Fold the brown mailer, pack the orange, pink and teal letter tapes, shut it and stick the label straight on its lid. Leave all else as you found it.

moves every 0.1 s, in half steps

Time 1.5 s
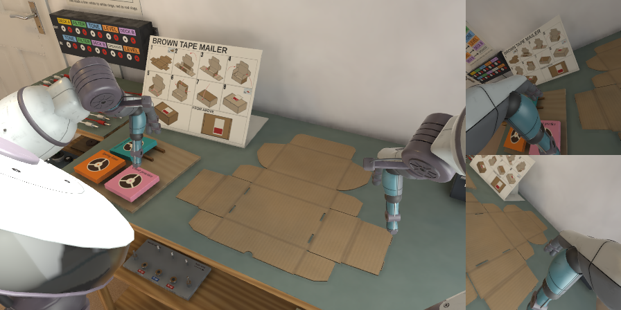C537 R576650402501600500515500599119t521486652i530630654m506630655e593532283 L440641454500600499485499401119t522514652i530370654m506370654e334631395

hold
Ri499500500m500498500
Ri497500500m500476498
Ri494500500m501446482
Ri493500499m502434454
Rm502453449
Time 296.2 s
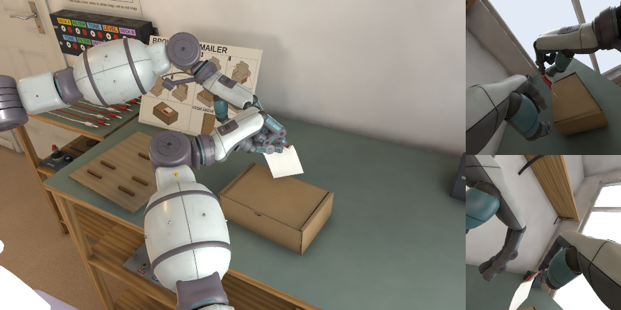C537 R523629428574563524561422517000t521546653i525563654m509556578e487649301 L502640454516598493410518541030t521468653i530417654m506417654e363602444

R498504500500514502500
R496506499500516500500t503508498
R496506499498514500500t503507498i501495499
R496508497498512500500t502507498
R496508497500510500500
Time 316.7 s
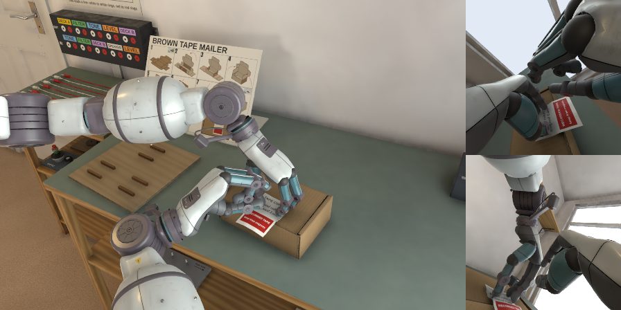C537 R509638397588541524538409516010t522537653i523580655m508554593e487649270 L515657410500600500415500553030t521467653i529417654m506417654e383608435

Lt503499501
hold
R502504500
Li501500500
hold
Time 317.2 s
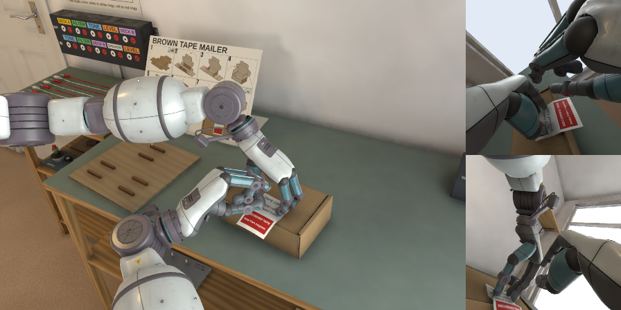C537 R509638396588541524538409516010t522537653i523580655m508554593e487649269 L515657410500600501415500553029t522467654i530417654m506417654e383608435

Lt502500500
hold
hold
R485508479t500498500i500501500 L500504500
R469514458t500496500i500504500 L500488500m499500500
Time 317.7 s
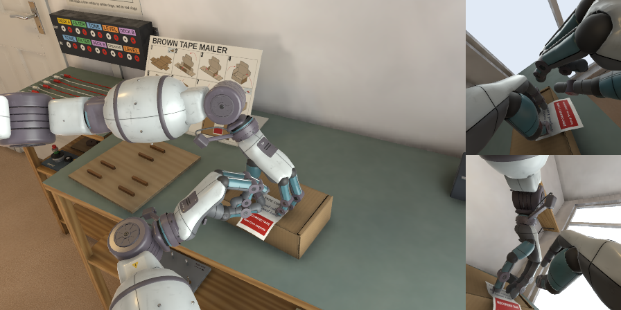C537 R507640394588541524538409516011t521536653i523580655m508554593e486649268 L515657410500600500415500553030t522467653i530417654m506417654e383608435

R462518454498500500500 L500472500
R466520465495500503500e487500473 L500460500t499500500
R471530481490498508500e489500482 L498478500
R479536494486498512500e488502490 L497498506t498501500
R482540501483496513500 L494504531
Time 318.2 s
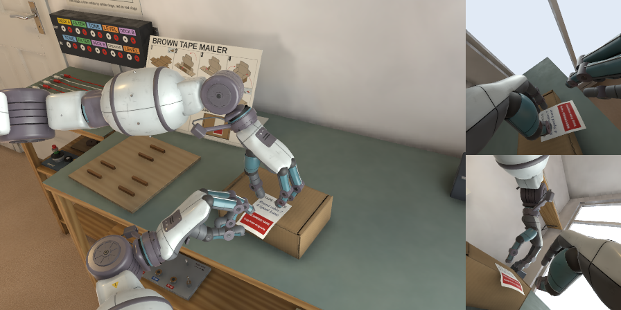C537 R499646387585548522543413524016t521533653i523583655m508554593e482650261 L515651411501600500415501553030t522467653i530417654m505417654e382606437

R483540503485496514500 L490502557500496500500
R484538501486496512500 L483502570
R486532501486496512500 L483500572500496500500
R489522502490498508500 L484500574500494502500
R494514501495500505500 L485502570500494502500e485484516
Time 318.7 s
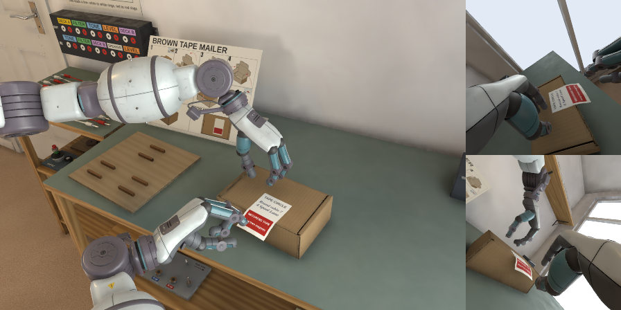C537 R495655388579558519550420534016t521533653i523583655m508554593e479651260 L511651430500600500413500549030t522467653i530417654m505417654e378603440

L487502571500496500500
L486502569500496500500
L491500541
L496504513
L500516498
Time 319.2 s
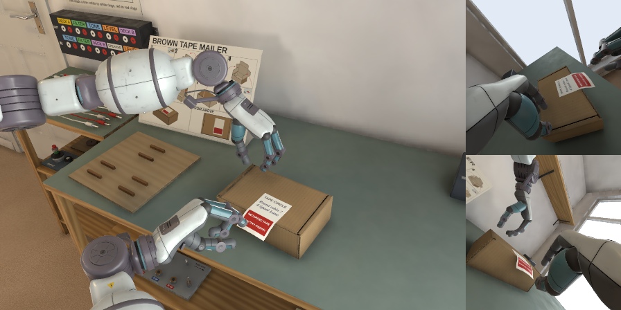C537 R495655388579559518551421535016t521533653i523583655m508554593e479651260 L509651442500600500412501548030t521467653i530417654m505417654e376601442

L500528498
L500534498
L500530500
L500520500
L500516500
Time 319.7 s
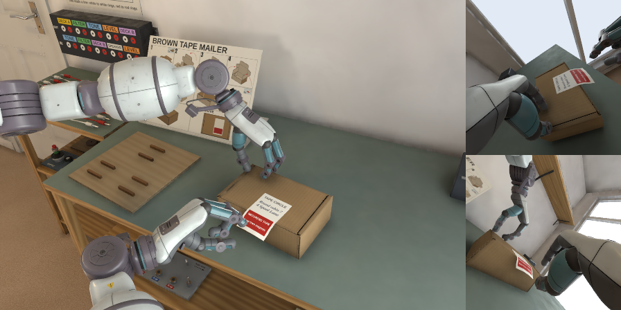C537 R495655388579558518551421534016t521533653i523583655m508554593e479651260 L509656441500600500412500548030t522467653i530417654m505417654e376603440

hold
hold
Lt500499500
hold
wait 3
R502498502
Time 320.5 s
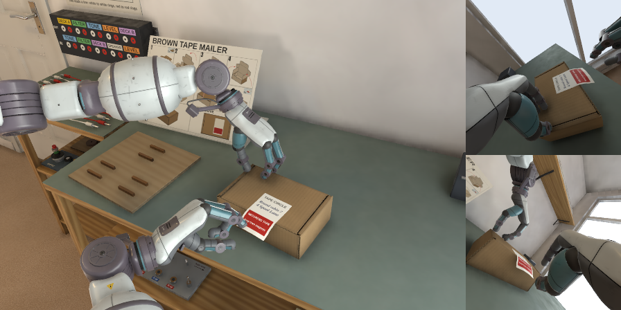C537 R495655387579559518551421535016t521533653i523583655m508554593e478651260 L509656441499600501412499547030t521468653i530417654m505417654e377603441

hold
hold
hold
R512512512503500496500t500497500i499503500
R520522522505500495500t500494500i499506500
R524526525507500495500t500493500i499507500e513498517
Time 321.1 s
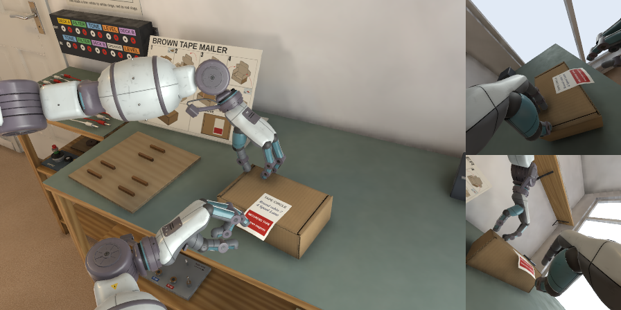C537 R497657390580556519549419533020t521530653i523586655m508554593e479651261 L509656441499600501412499547030t521468653i530417654m505417654e377603440

R524524527507498495500
R526520527t500497500
R528512525 Lt499499500
R528506525
R526506525500500500500
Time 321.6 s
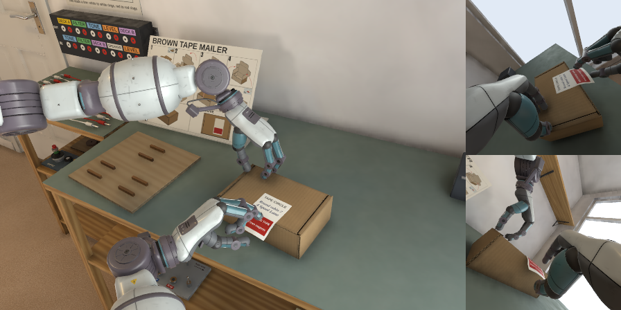C537 R504661396582554521547417531027t521525653i522591655m508554593e482651266 L509656441499600501412499547030t521468653i530417654m505417654e377603440

R520502522
R516496515
R509490508
R504486501 Lt499498500
R500484498
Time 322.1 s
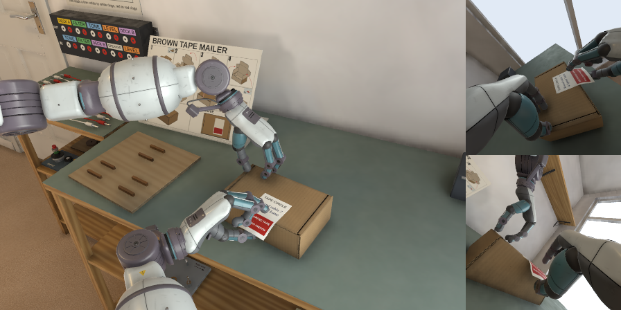C537 R507659399582554521547417530027t521525653i522591655m508554593e483651269 L509656441499600501412499547030t521468653i530417654m505417654e377603440

R498486498e508496499
R498484500
R500486500
R500492500
hold
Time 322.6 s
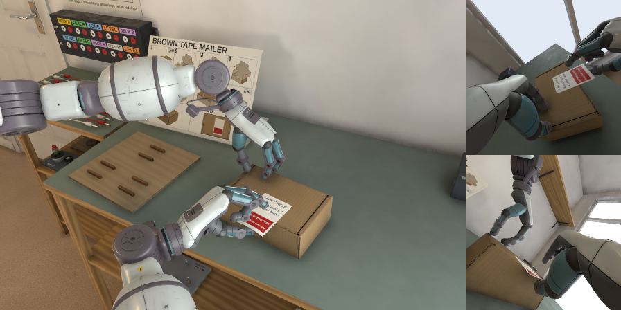C537 R506655399582554522547417531027t521525653i522591655m508554593e484650268 L509656441499600500412499547030t521467653i530417654m505417654e377602440

hold
hold
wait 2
R502504500
hold
hold
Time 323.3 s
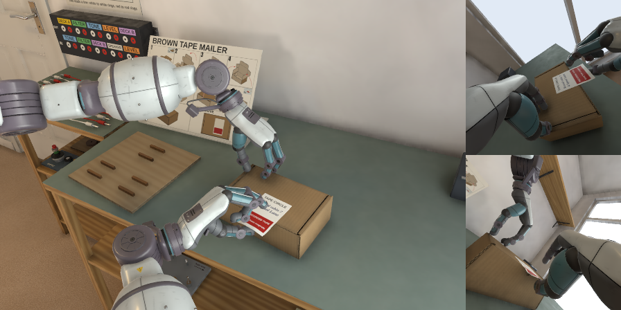C537 R506656399582554522547417531027t521525653i522591655m508554593e484650268 L509656441499600501412499547030t521467653i530417654m505417654e377602440

hold
R500504502t500504500i500496500
R498506500t500506500i500494500
R498506500i500494500
R500506500t500504500i501494500
R500506500t500504500i501494500
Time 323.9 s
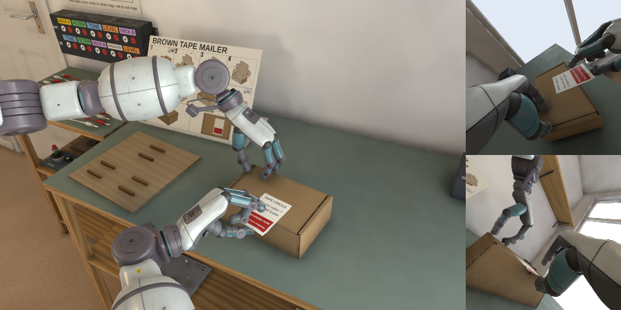C537 R506656398582554522547417530018t521531653i523584655m508554593e483651268 L509656441499600501412499547030t521467653i530417654m505417654e377602440

R498508500i501494500
R498506500t500504500i500494500
R498506500t500504500i500494500
R498506500t500504500i501494500
R498506500t500504500i501494500
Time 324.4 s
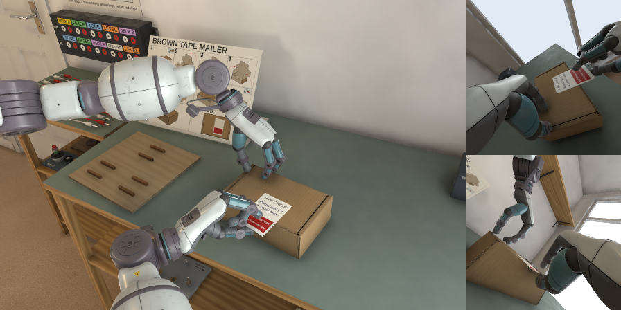C537 R505658398582554522547417530008t522536653i524575655m508554593e482651268 L509656441499600501412499547030t521467653i530417654m505417654e377602440

R500506498t500504500i501494500
R500508498t500505500i501494500
R498508500t500505500i501494500
R498506500t500505500
R498506500t500505500i500497499
